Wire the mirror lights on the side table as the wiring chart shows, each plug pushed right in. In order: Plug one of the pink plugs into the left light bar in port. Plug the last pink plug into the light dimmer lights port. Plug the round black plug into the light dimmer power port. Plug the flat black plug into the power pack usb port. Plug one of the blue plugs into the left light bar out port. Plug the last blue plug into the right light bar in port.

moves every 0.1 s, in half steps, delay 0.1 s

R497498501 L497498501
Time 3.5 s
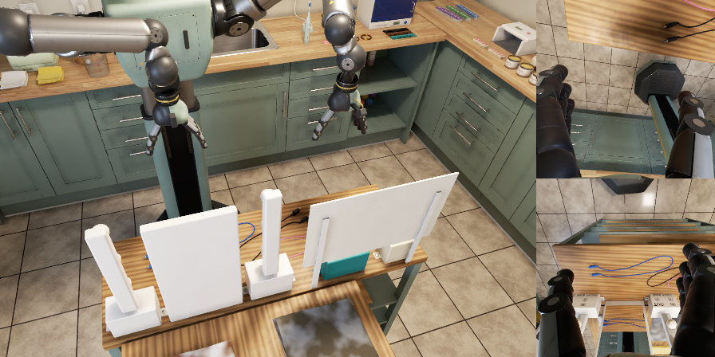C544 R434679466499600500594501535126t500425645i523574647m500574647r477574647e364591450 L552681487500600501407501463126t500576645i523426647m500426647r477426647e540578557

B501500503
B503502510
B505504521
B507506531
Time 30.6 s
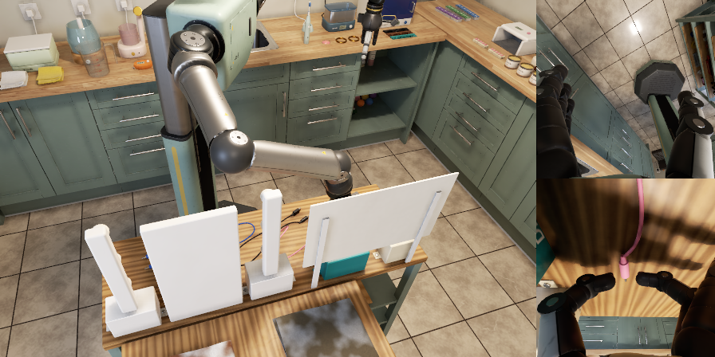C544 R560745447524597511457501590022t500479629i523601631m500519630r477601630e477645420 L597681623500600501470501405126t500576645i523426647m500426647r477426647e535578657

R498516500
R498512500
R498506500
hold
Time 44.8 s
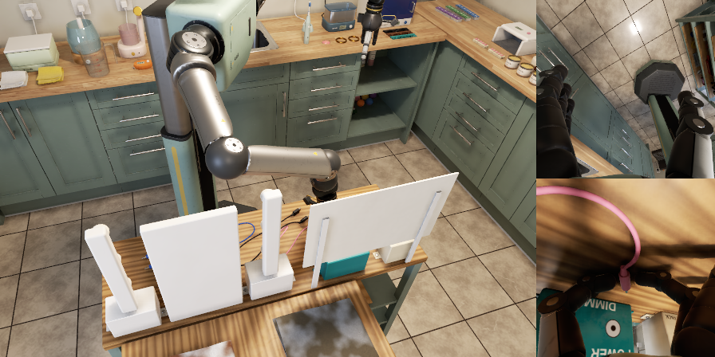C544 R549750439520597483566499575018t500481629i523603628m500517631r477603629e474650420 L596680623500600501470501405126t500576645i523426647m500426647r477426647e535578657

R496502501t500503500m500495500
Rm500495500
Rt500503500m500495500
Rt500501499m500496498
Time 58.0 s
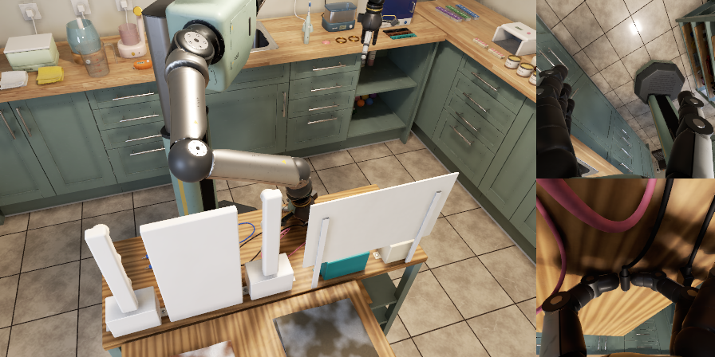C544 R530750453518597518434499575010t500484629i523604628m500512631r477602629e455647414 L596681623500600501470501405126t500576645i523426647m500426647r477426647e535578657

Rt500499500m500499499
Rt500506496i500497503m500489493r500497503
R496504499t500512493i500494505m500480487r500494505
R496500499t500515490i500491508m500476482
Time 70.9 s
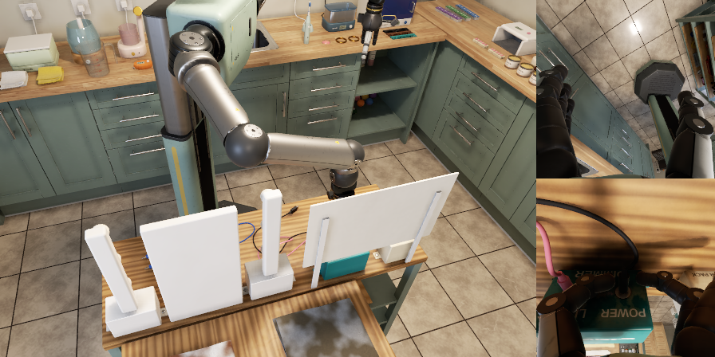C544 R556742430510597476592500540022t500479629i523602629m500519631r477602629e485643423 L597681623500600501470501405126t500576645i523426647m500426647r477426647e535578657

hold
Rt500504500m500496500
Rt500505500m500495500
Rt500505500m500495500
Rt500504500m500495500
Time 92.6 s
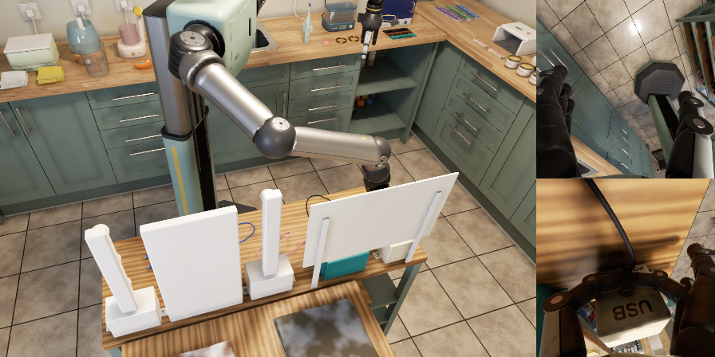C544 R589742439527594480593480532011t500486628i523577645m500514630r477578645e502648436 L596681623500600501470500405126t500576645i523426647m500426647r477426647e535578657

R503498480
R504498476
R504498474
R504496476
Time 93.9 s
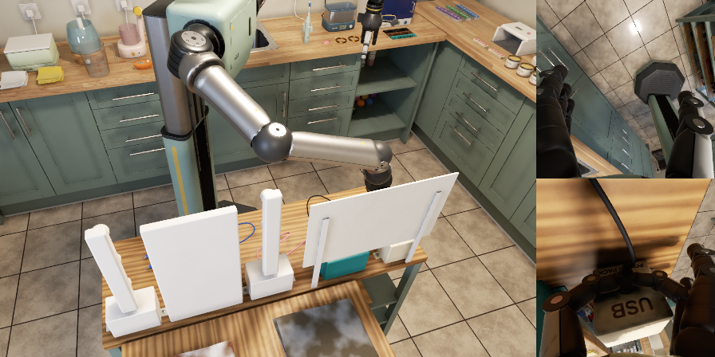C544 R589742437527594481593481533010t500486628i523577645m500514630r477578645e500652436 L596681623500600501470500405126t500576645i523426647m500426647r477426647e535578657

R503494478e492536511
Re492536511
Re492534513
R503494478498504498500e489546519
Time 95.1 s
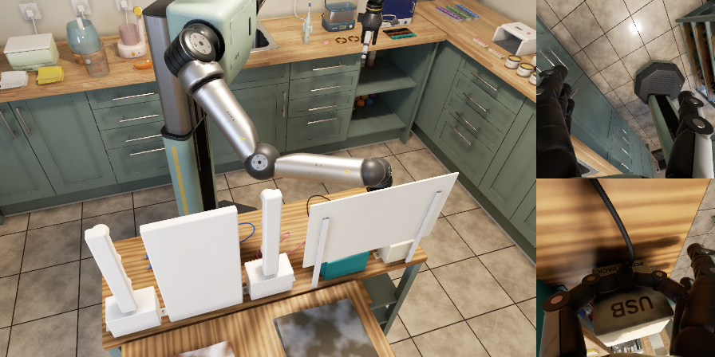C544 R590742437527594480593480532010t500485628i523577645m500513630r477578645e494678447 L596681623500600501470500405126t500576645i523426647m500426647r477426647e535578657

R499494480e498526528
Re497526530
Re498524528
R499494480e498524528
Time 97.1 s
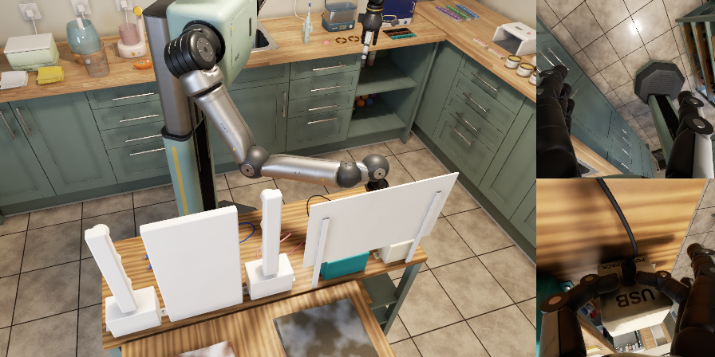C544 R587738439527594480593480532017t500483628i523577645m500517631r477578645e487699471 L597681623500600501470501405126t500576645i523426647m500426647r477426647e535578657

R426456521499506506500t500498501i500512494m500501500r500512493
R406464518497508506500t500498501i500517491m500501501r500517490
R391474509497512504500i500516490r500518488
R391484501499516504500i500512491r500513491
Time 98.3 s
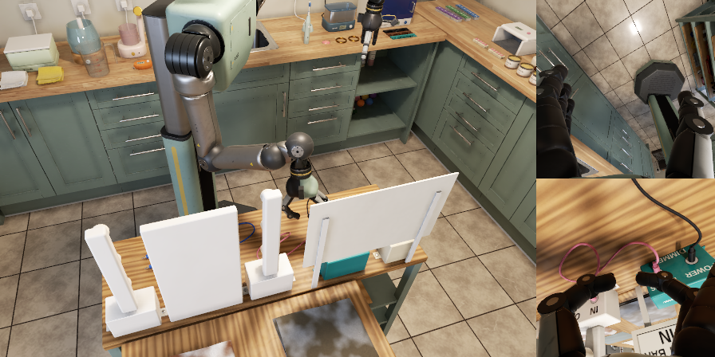C544 R523727440509595472599488490021t500480629i523602629m500519631r477602629e453715495 L596681623500600501470501405126t500576645i523426647m500426647r477426647e535578657

R392502481501534504500
R392502481501534504500
R390502481501534504500e428496507
R390504481502534502500e424492504
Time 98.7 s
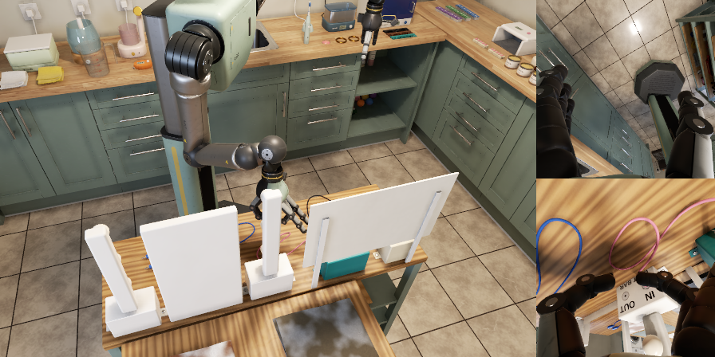C544 R502727436501596472594490469022t500479629i523602629m500519631r477602629e441715500 L597681623500600501470501405126t500576645i523426647m500426647r477426647e535578656

R392504479502534502500e441492515
R392504479502536502500e457492526
R394502479501534504500e467492529
R390504479501534504500e473490528
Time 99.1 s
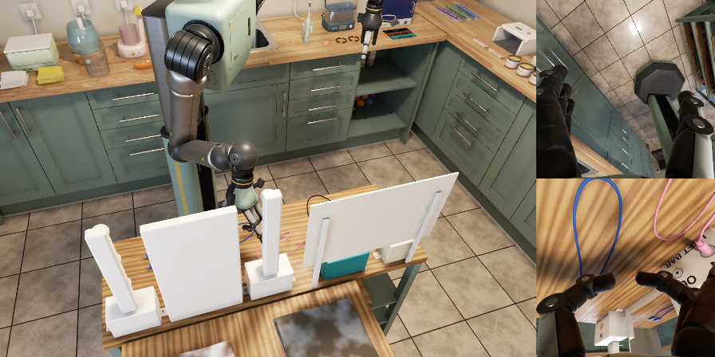C544 R475728432491596475581492442022t500479629i523602629m500519631r477602629e427714505 L596680623500600501470501405126t500576645i523426647m500426647r477426647e535578656

R392504479502532502500e478492527
R390506479502530502500
R392508477502528502500
R392510477504528503500
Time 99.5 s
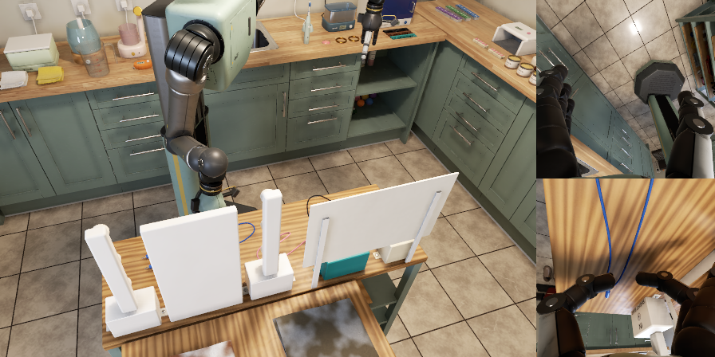C544 R452730428485597479566494425022t500479629i523602629m500519631r477602629e423712511 L596681623500600501470501405126t500576645i523426647m500426647r477426647e535578656

R390512477503526505500
R392516477503522505500
R394522477502520502500
R400526478502516502500
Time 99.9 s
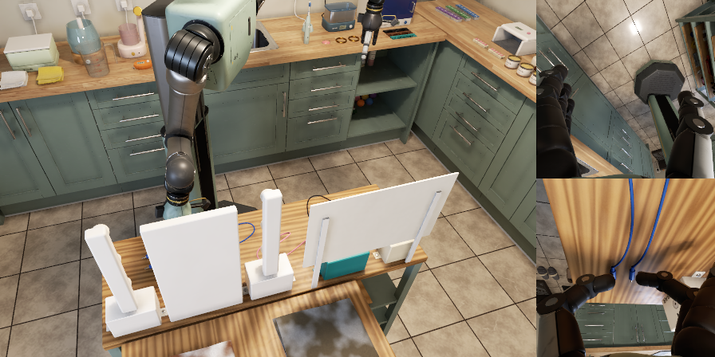C544 R428733423480597485550498414022t500479629i523602629m500519631r477602629e423711513 L597681623500600501470501405126t500576645i523426647m500426647r477426647e535578656

R416532483503512505500
R439534486503508505500
R467524493
R488508496500502502500
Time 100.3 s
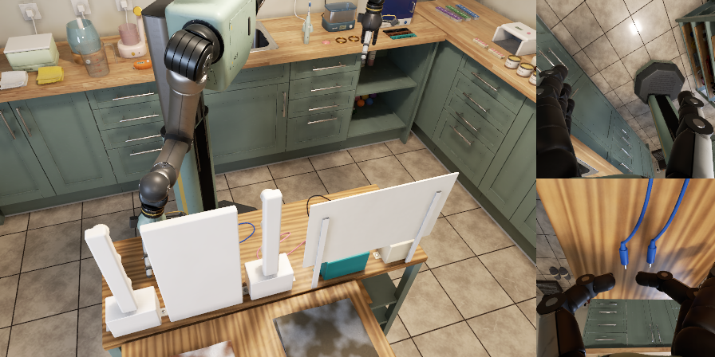C544 R412739421477597490543500410022t500479629i523602629m500519631r477602629e423712512 L596680623500600501470501405126t500576645i523426647m500426647r477426647e535578656

hold
hold
hold
hold
hold
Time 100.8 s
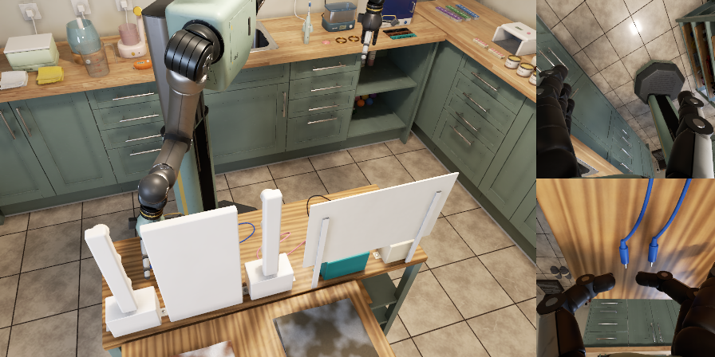C544 R412740420476596489542500409022t500479629i523602629m500519631r477602629e422711512 L596681623500600501470501405126t500576645i523426647m500426647r477426647e535578656

R500502498
hold
R498500500
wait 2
R498500498
R501500496 B499501500
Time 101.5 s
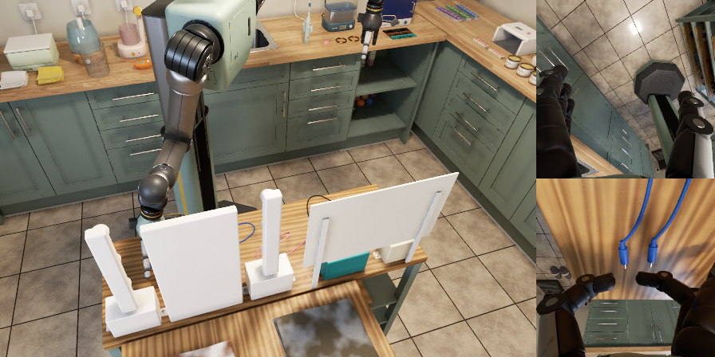C544 R412740420476596489542501409022t500479629i523602629m500519631r477602629e422711512 L596681623500600501470501405126t500576645i523426647m500426647r477426647e535578656

R505500495 B498502499
R505500493 B496503498
R508498489500498500500 B495504498
R510498487 B494505498
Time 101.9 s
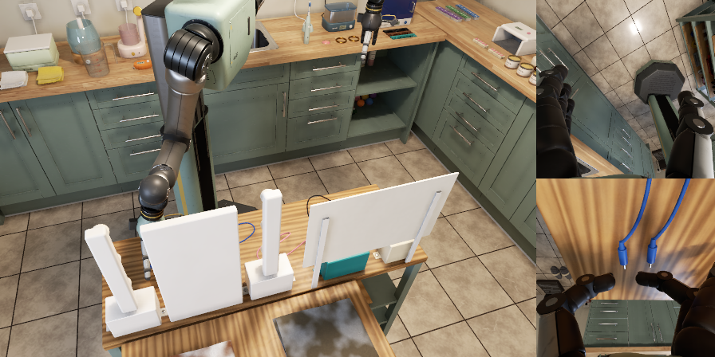C544 R412740420476596490542501409022t500479629i523602629m500519631r477602629e421712512 L596681623500600501470501405126t500576645i523426647m500426647r477426647e535578657

R515500484 B493506497
R517500482 B492507496
R517500480500498498500 B492507496
R522500477 B491508496
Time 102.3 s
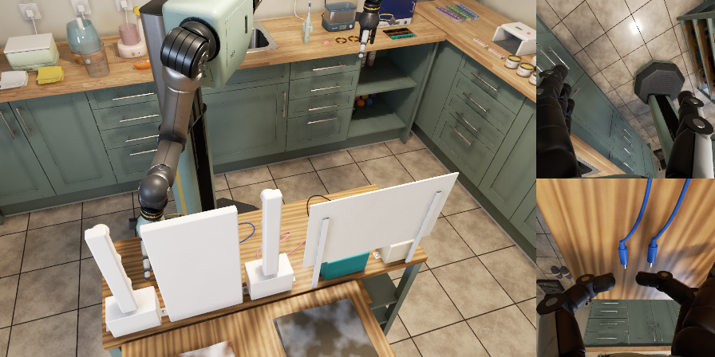C544 R412740420476596490542501409022t500479629i523602629m500519631r477602629e418712511 L594681625500600501469501405126t500576645i523426647m500426647r477426647e534578660

R524498475498498500500 B490509496
R524500475498498500500 B489509495
R524498475 B489509495
R526498471500498500500 B488510495
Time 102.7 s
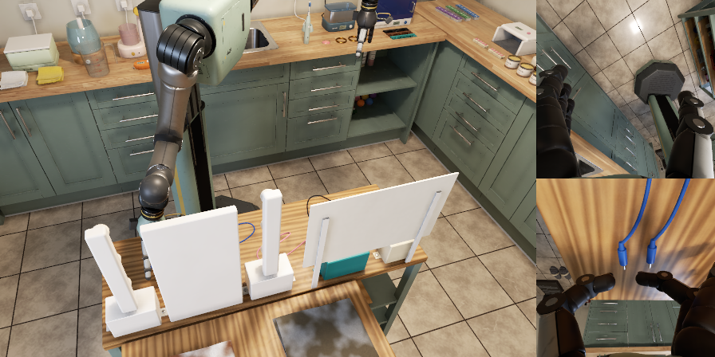C544 R412740420476596489542500409022t500479629i523602629m500519631r477602629e414712511 L592681628500600501468501405126t500576645i523426647m500426647r477426647e532578663

R528500469 B487511495
R526500473500498498500 B488511495
R527500473500496498500 B488511495
R528498471 B487511494
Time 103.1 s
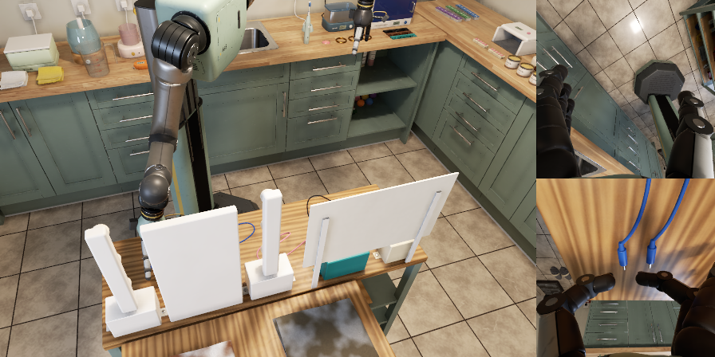C544 R413740420476597489542500409022t500479629i523602629m500519631r477602629e410712510 L589680632500600501466501406126t500576645i523426647m500426647r477426647e530578668

R527498471500498500500 B487510494
R525500471 B488510495
R525500472500498500500 B489510495
R525500474 B489510495
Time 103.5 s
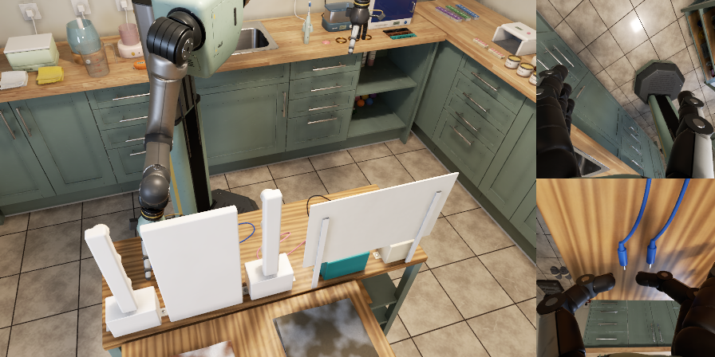C544 R412740420476597490542501409022t500479629i523602629m500519631r477602629e406712509 L587680636500600501465501406126t500576645i523426647m500426647r477426647e528578672

R525498474498498498500 B489510495
R522498478498498498500 B489509496
R520498480500498500500 B490508496
R518500479500498500500 B491507496
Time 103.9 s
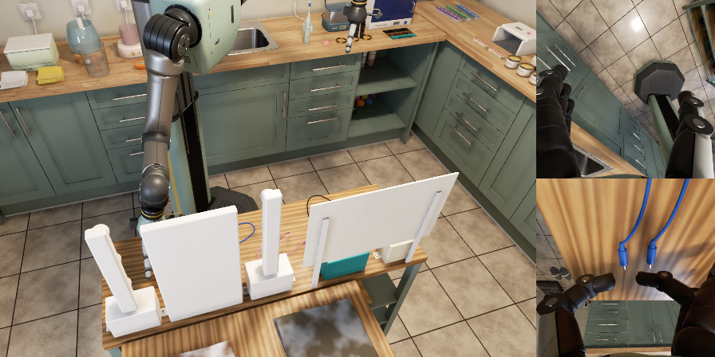C544 R413740420476597489542500409022t500479629i523602629m500519631r477602629e404711510 L585681639500600501464501407126t500576645i523426647m500426647r477426647e526578677

R516500481 B493507496
R515500485500498500500 B494506497
R513498487 B494505498
R509498491 B495504498
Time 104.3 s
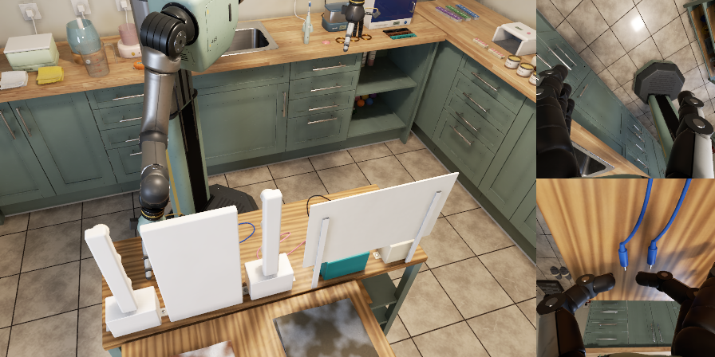C544 R413740420476596489543501409022t500479629i523602629m500519631r477602629e403711509 L583681641500600501462501407126t500576645i523426647m500426647r477426647e525578680

R505500492 B496503498
R502500496 B498502499
R502500498
hold
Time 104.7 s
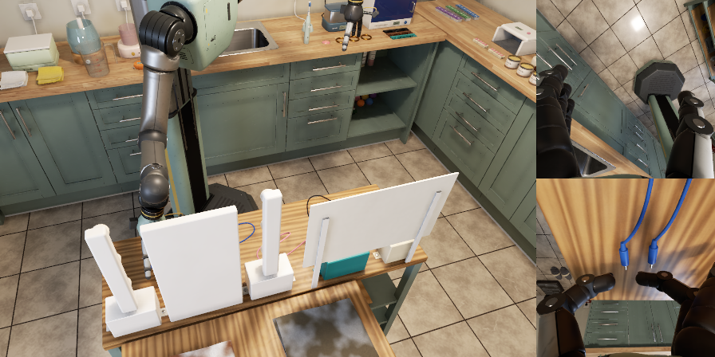C544 R412740421476596489542500409022t500479629i523602629m500519631r477602629e402710509 L582680642500600501462501407126t500576645i523426647m500426647r477426647e524578681

hold
hold
R496498502
hold
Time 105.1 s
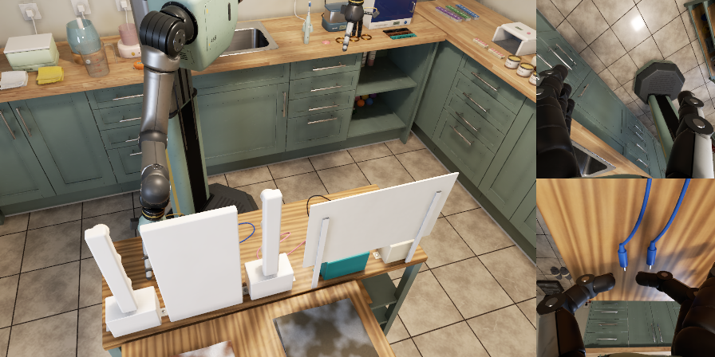C544 R413740420476596489542501409022t500479629i523602629m500519631r477602629e402710509 L583681642500600501462501407126t500576645i523426647m500426647r477426647e525578681

hold
hold
R498512504494500498500
R498526506490498495500
R497530508488498493500
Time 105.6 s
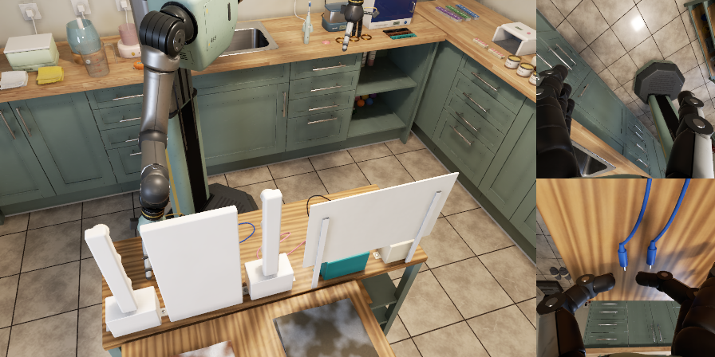C544 R413740420476596489542500409022t500479629i523602629m500519631r477602629e402711511 L583680642500600501462501407126t500576645i523426647m500426647r477426647e524578681

R498524506490500493500
R496518504
R496514504498500500500
R493508510498500500500
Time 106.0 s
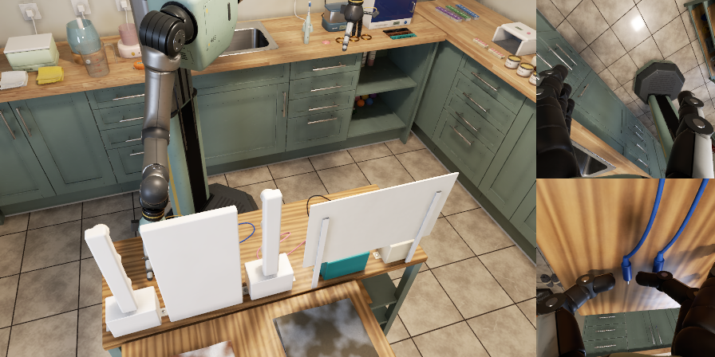C544 R412747422480596482542492410022t500479629i523602630m500519631r477602629e402712517 L583680642500600501462501407126t500576645i523426647m500426647r477426647e524578681

R493504514
R493504512504500502500
R496504504508500505500
R500506500510500505500
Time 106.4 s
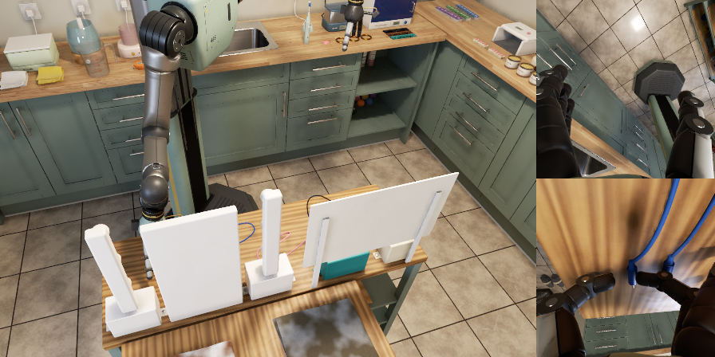C544 R411748424480596482543493410022t500479629i523602630m500519631r477602629e401712519 L583681642500600501462501407126t500576645i523426647m500426647r477426647e525578681

R500508498512500505500
R500504498
Ri500501499
Ri500501499
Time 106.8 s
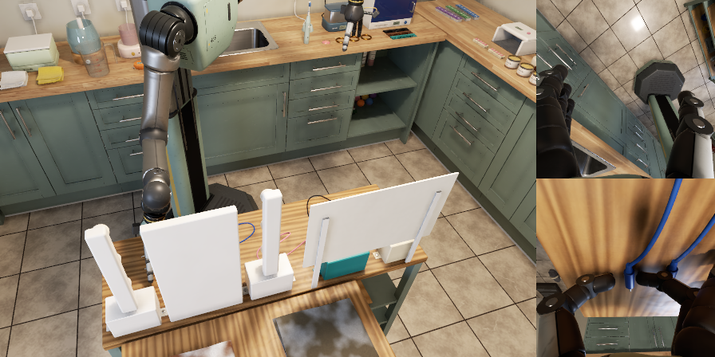C544 R412749423477597489543500410022t500479629i523603629m500519631r477602629e401711515 L583680642500600501462501407126t500576645i523426647m500426647r477426647e525578681

Ri500501499
Ri500501499
hold
R498502502t500503500i500499501m500496500
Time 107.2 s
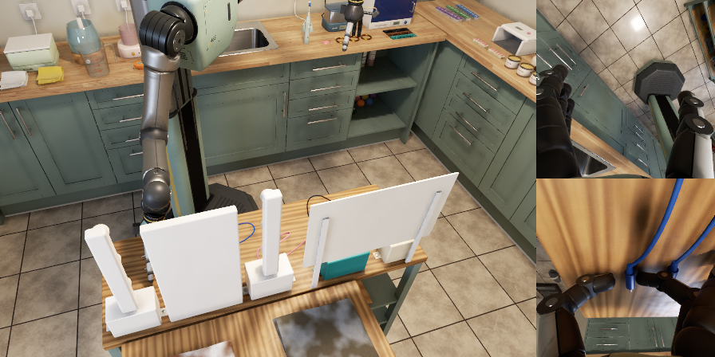C544 R412750424477597489542499409022t500479628i523604628m500519631r477602629e401711515 L583681642500600501462501407126t500576645i523426647m500426647r477426647e525578681

R500504502t500505500m500495500
Rm500495500
Rm500495500
Rt500503500m500495500
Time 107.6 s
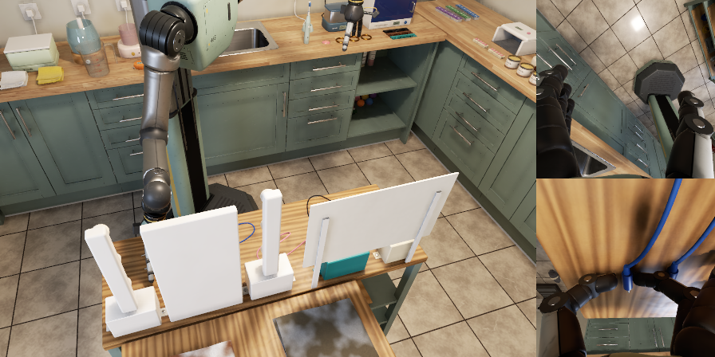C544 R412750424477597488542499409015t500483628i523604628m500515630r477602629e401711515 L583681642500600501462501407126t500576645i523426647m500426647r477426647e525578681

Rm500495500
Rt500503500m500495500
Rt500501499m500497498
Rt500507496i500496504m500488492r500496504
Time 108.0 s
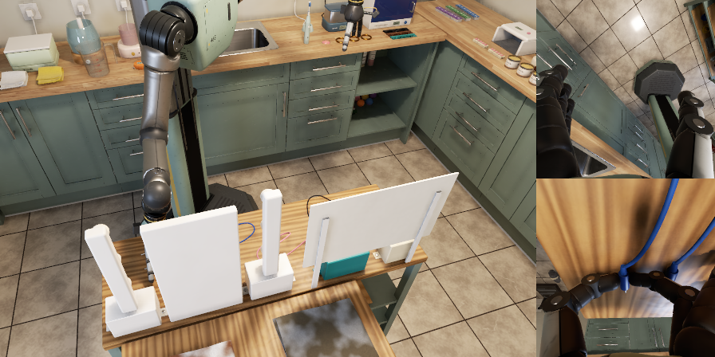C544 R412750424477597488542499409008t500485629i523604628m500510631r477602629e401711515 L583681642500600501462501407126t500576645i523426647m500426647r477426647e525578681

Rt500512492i500493506m500480485r500494505
R498496500t500514491i500492507m500478484r500494505
R498488502t500515491m500478485r500494505
R502476502500494498500r500494505
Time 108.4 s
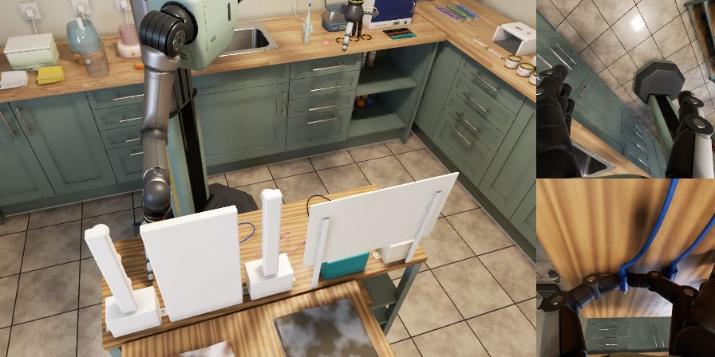C544 R412749424477597488543499409005t500486628i523601630m500509629r477597634e401712515 L583681642500600501462501407126t500576645i523426647m500426647r477426647e525578681

R512460501494486496500t500513493i500494505m500480487r500493505
R526450502489478491500t500510495i500494505m500484491r500493505
R536446502487474487500t500506497i500494505m500490495r500495504
R544448501487470485500i500493505r500495503
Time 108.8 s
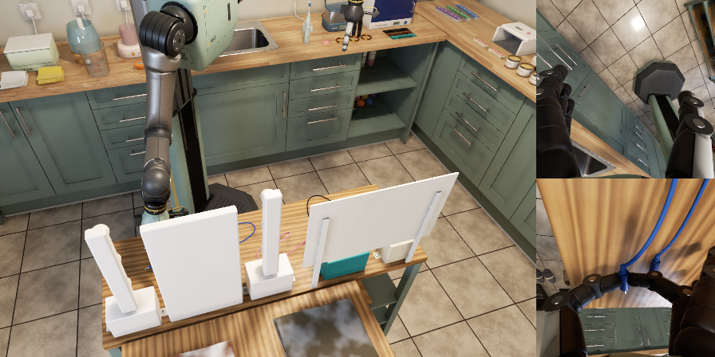C544 R416741424484597481553492416005t500486628i523594637m500509630r477590639e404713518 L583680642500600501462501407126t500576645i523426647m500426647r477426647e525578681

R552454500487468485500m500489494r500498501
R558464500487468485500r500501500
R562472500489468485500
R566478499489468485500
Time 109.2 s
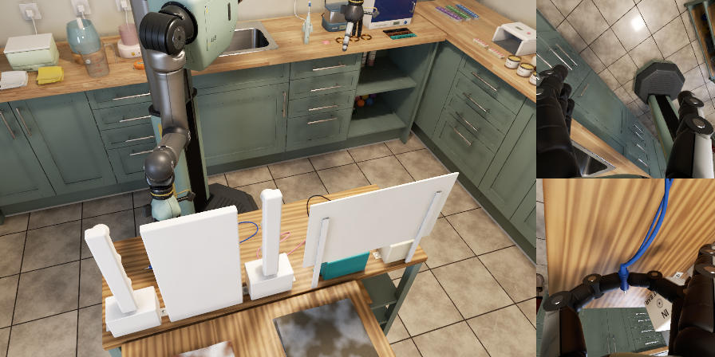C544 R429731423501595469570477432005t500486629i523588641m500509630r477585642e419715522 L583681642500600501462501407126t500576645i523426647m500426647r477426647e525578681

R568482499489468485500i500501499r500501499
R572488499491466485500r500498501
R574494497491466485500
R574500497491468485500r500496502
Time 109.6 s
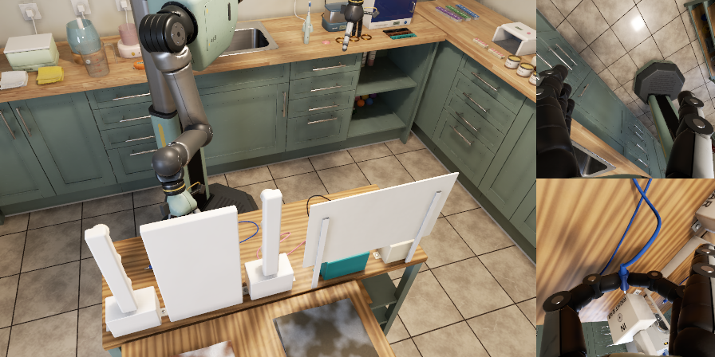C544 R445728422520591465581464454005t500486629i523586642m500509630r477587641e438713524 L583681642500600501462501407126t500576645i523426647m500426647r477426647e524578681

R572504497491468483500
R573508495493468483500
R571510493493468483500t500507495m500488493r500497501
R567514495493468483500t500507496m500489494r500497502
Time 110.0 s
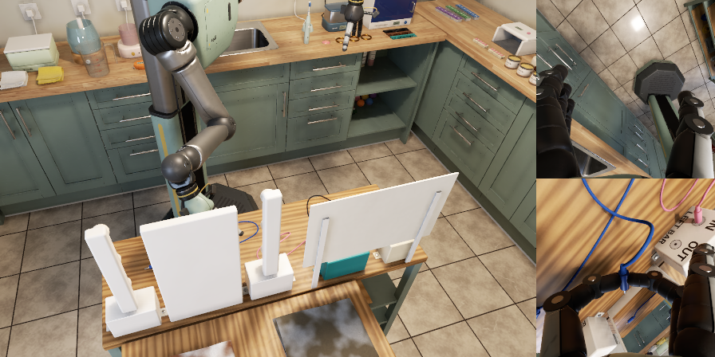C544 R462729421539586467585452477005t500486629i523585643m500509630r477583643e458706524 L583681642500600501462501407126t500576645i523426647m500426647r477426647e524578681

R565518494495468482500m500488493r500497501
R559522494497468482500t500509494m500486491r500497501
R555524492497466482500t500510493m500484489r500499500
R547528489499466482500t500512492m500482487r500498501
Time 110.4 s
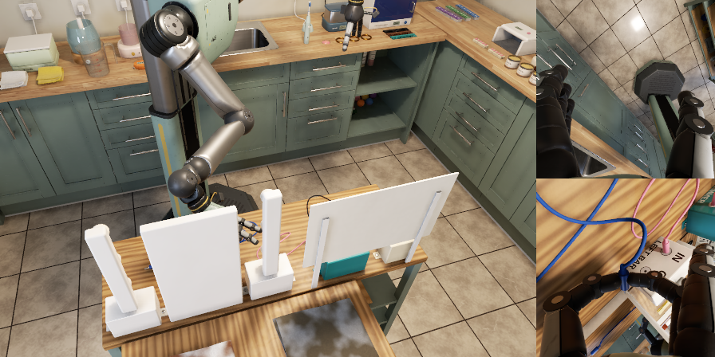C544 R475732420556579474581441497005t500486628i523585643m500509630r477580644e474695519 L583681642500600501462501407126t500576645i523426647m500426647r477426647e524578681

R539528487501468482500t500513491m500480485
R529526488505470484500t500515490m500478483
R523524490505474486500t500513492i500504498m500479486
R515516491503482490500t500512493m500482488r500499500
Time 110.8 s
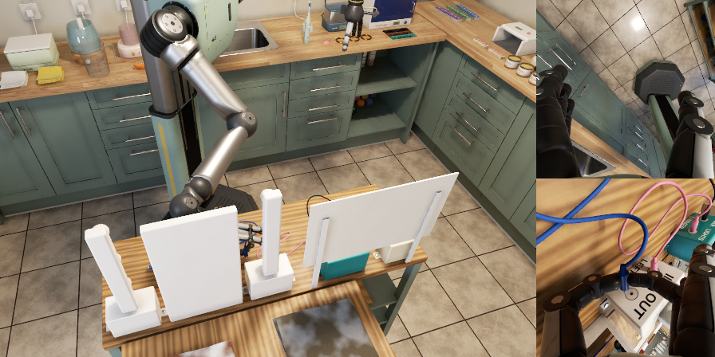C544 R485739417572569492570430516005t500486628i523585643m500509630r477578645e477689506 L583681642500600501462501407126t500576645i523426647m500426647r477426647e524578682

R504506496502492496500t500510494i500503498m500484490r500499500
Rt500507496i500501499m500489494r500498501
Rt500506496i500499500m500490494r500499500
Ri500498501
